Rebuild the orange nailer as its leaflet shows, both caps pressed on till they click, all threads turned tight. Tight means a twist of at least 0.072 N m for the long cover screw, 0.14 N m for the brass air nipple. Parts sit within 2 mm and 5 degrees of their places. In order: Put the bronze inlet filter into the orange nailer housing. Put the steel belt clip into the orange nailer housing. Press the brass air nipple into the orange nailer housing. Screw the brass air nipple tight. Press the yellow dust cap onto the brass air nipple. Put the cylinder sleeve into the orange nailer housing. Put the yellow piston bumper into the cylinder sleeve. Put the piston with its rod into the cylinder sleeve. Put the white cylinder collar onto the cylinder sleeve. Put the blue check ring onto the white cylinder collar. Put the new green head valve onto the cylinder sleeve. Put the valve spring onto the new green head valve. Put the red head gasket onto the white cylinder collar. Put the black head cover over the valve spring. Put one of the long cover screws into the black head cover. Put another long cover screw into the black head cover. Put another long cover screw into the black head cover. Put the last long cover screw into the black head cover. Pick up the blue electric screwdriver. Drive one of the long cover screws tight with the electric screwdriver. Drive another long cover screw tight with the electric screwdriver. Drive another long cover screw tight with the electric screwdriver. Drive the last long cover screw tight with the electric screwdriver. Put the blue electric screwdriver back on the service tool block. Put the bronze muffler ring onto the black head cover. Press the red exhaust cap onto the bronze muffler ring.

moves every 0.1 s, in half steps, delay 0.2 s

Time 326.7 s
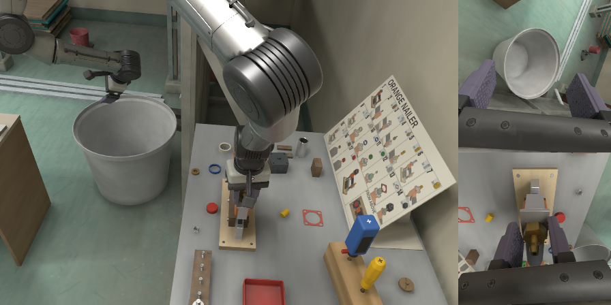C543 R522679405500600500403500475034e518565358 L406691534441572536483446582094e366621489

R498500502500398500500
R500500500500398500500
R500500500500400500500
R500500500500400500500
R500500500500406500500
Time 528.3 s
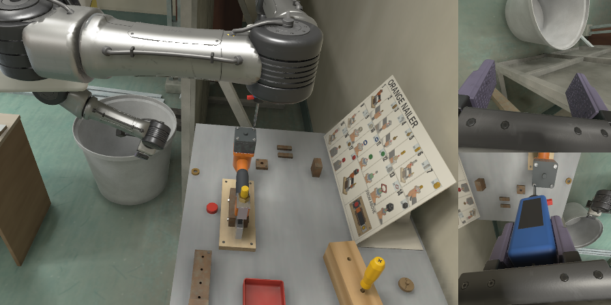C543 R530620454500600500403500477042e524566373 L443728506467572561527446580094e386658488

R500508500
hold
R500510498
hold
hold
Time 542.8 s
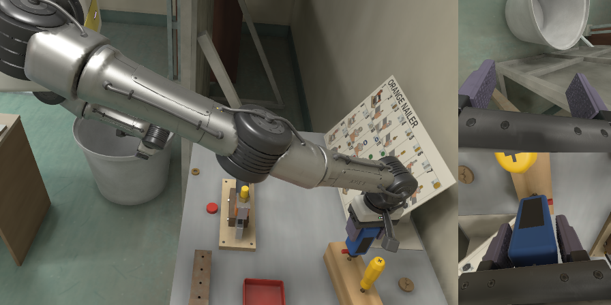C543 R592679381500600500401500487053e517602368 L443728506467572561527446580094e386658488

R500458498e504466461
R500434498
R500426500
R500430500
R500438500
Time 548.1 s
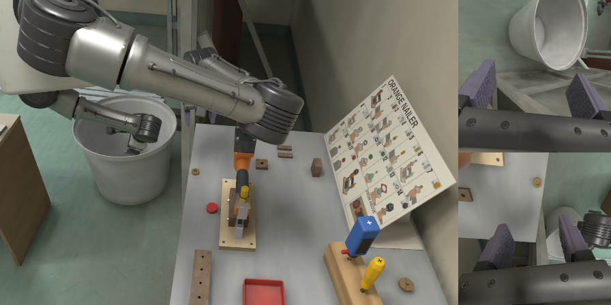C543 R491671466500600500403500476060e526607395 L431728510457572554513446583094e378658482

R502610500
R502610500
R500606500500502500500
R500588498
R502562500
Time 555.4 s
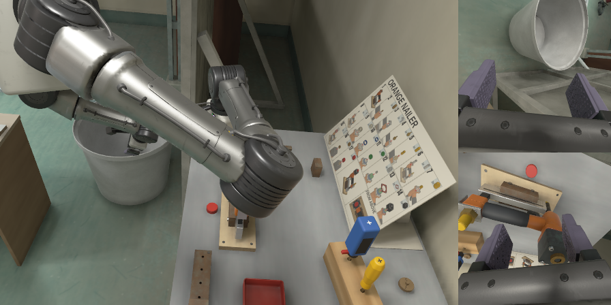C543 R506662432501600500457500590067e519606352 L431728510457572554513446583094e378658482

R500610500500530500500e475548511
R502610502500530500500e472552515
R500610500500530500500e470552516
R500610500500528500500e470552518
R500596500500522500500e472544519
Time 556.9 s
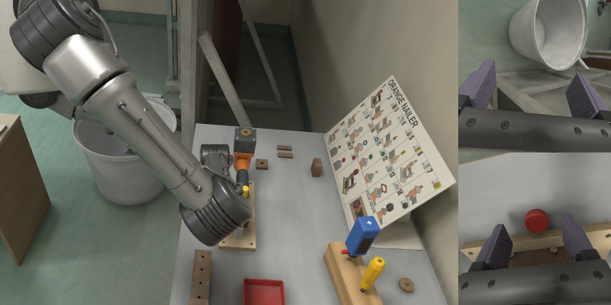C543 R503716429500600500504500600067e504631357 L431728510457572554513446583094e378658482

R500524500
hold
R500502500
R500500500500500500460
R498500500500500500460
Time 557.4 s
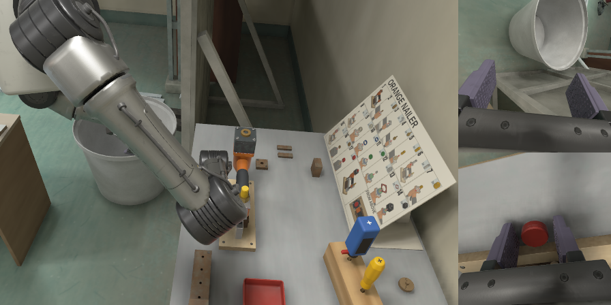C543 R503722430500600500504500600047e502634359 L431728510457572554513446583094e378658482

R500500500500500500461
hold
hold
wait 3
R500474500
R500448500
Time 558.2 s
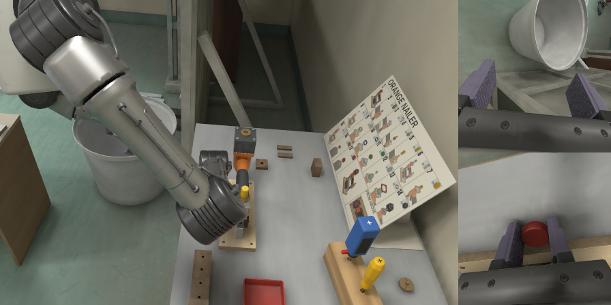C543 R503722430500600500504500600033e502634359 L431728510457572554513446583094e378658482

R502436500e518472484
R502434500e520470486
R500428502e518472484
R500422500e518470484
R500410500
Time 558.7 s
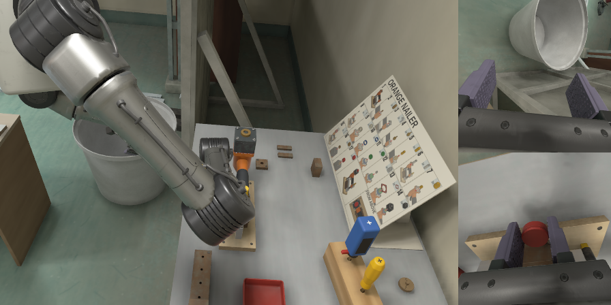C543 R503709430500600501504499600033e505629356 L431728510457572554513446583094e378658482

R500398500
R500392500
R500392500e525458491
R507394507e530456501
R516398516e532458512
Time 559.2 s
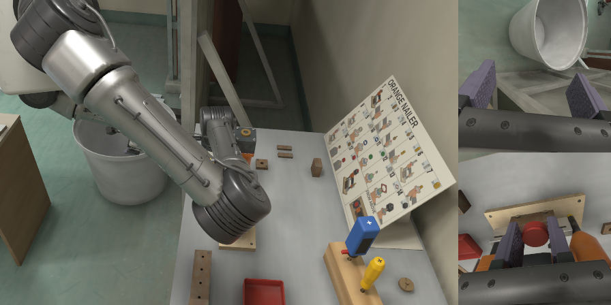C543 R503683430500600501504499600033e510620351 L431728510457572554513446583094e378658482

R536416536
R556438554
R570462566
R570480570
R554502554
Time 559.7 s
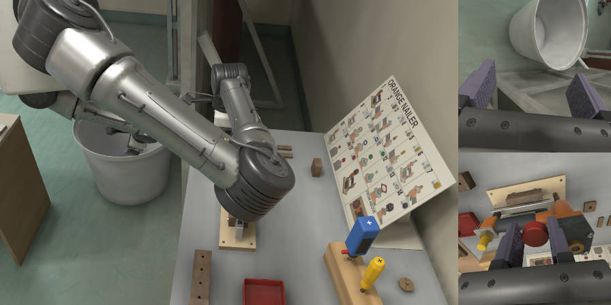C543 R510659437500600500504500600033e519610356 L431728510457572554513446583094e378658482

R534520532
R515518512
hold
R500502500
hold
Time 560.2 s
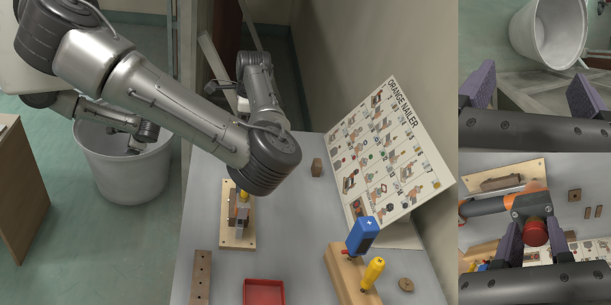C543 R523659449500600500504500600033e522610368 L431728510457572554513446583094e378658482

hold
hold
hold
R500504498
R500508498
R500510498
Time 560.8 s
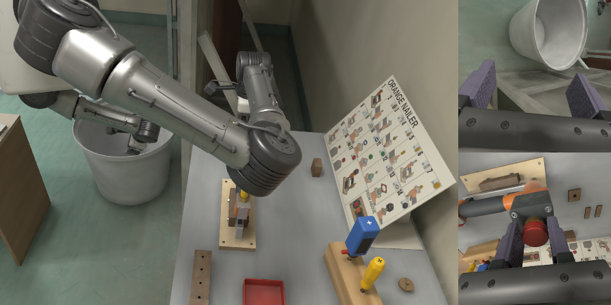C543 R523659449500600500504500600033e522610368 L431728510457572554513446583094e378658482

R500510500
R500510500
R500510500
R500512500
R500512500
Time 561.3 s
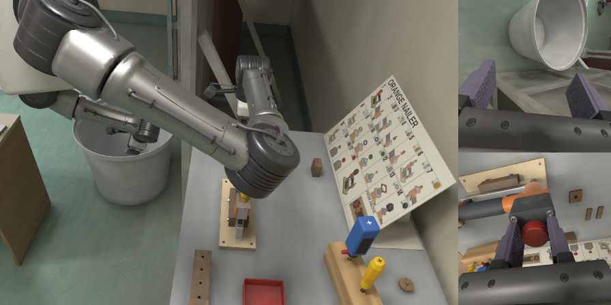C543 R523662449500600500504500600033e522611368 L431728510457572554513446583094e378658482

R500514500
hold
R500512500
R500512500
hold
hold
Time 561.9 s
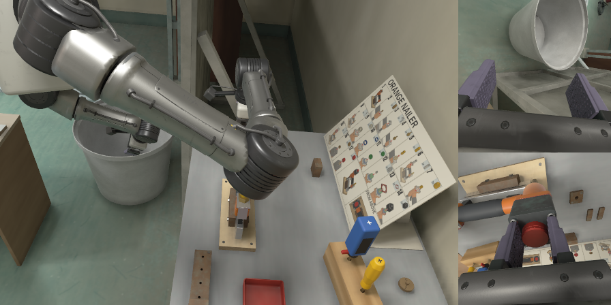C543 R523663449500600500504500600033e521612368 L431728510457572554513446583094e378658482

R500504500
R500498500
R500496500
Re504492500
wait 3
R500500500
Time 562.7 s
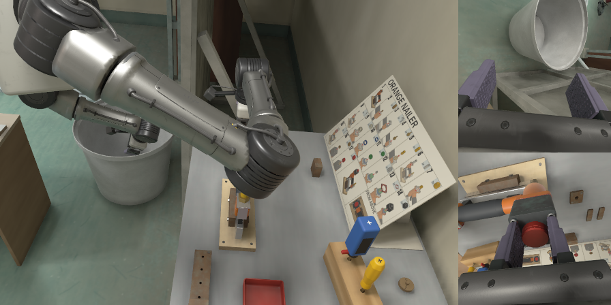C543 R523663449500600500504500600033e522611368 L431728510457572554513446583094e378658482

hold
hold
hold
R500500500500500500510
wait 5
R498490498500500500526
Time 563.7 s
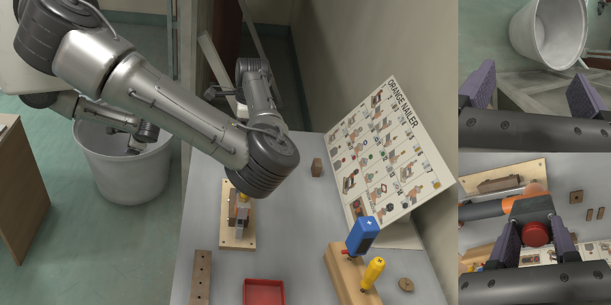C543 R523663449500600500504500600043e522611368 L431728510457572554513446583094e378658482

R491462493
R478436484
R456428467
R438432455
R427442446
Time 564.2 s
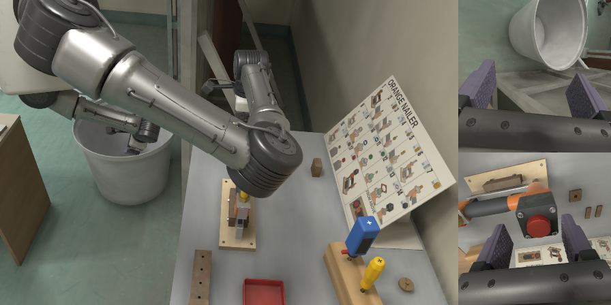C543 R520656447500600501504499600069e523608366 L431728510457572554513446583094e378658482

R430456448e493482460
R441470456e494486468
R458482469
R478492486
hold
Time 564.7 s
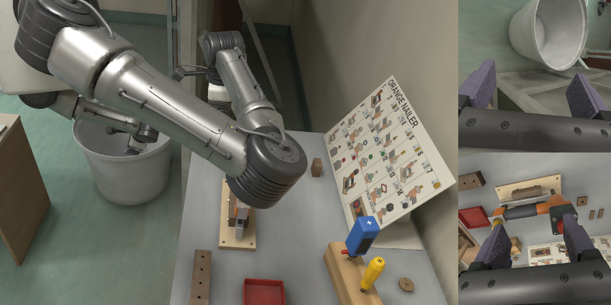C543 R503641435501600501504499600069e521603355 L431728510457572554513446583094e378658482

hold
hold
hold
hold
hold
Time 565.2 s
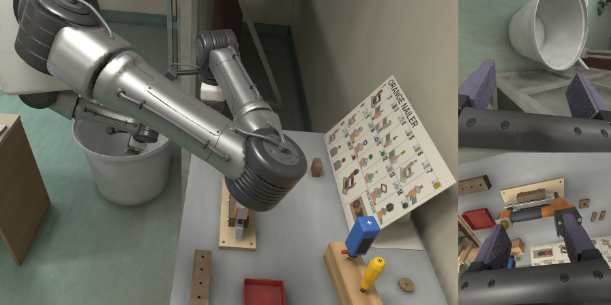C543 R500640433500600500504500600069e521603354 L431728510457572554513446583094e378658482

hold
hold
hold
hold
hold
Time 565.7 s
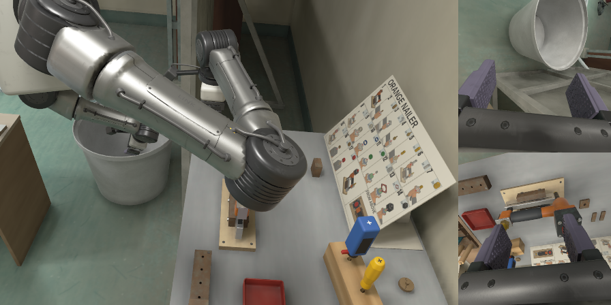C543 R500640433500600500504500600069e521603354 L431728510457572554513446583094e378658482

done
